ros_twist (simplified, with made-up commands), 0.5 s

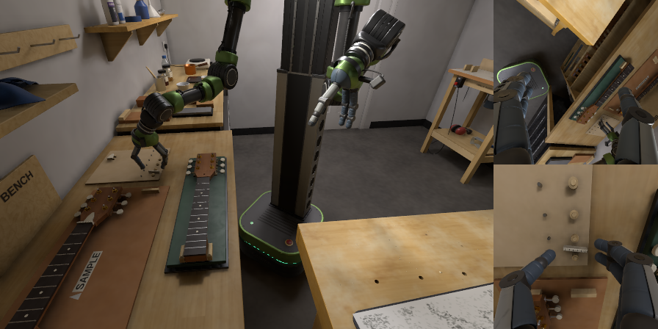R 625 -261 46, 0 0 -100, -69 72 0, 59, tips 0 -40 146, 12 36 147, -12 37 147. L 441 324 298, 27 -9 -96, 91 -31 29, 126, tips 0 75 145, 12 -74 147, -12 -74 147. Base. Camera 1036 490 557, -67 -49 -56, -58 81 -2

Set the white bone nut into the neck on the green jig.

right_twist: {linear: {x: 0.000, y: -0.001, z: -0.002}, angular: {x: 0.00, y: 0.00, z: 0.00}}
right_gripper: {position: 0.048}
right_thumb: {thumb_x: 0.000, thumb_y: 0.005, thumb_z: -0.001}
right_index: {index_x: 0.000, index_y: -0.004, index_z: 0.000}
right_middle: {middle_x: 0.000, middle_y: -0.005, middle_z: 0.000}
left_twist: {linear: {x: 0.000, y: 0.000, z: 0.000}, angular: {x: 0.00, y: 0.00, z: 0.00}}
left_gripper: {position: 0.126}
left_thumb: {thumb_x: 0.000, thumb_y: 0.000, thumb_z: 0.000}
left_index: {index_x: 0.000, index_y: 0.000, index_z: 0.000}
left_middle: {middle_x: 0.000, middle_y: 0.000, middle_z: 0.000}
cmd_vel: {linear: {x: 0.000, y: 0.000}, angular: {z: 0.000}}
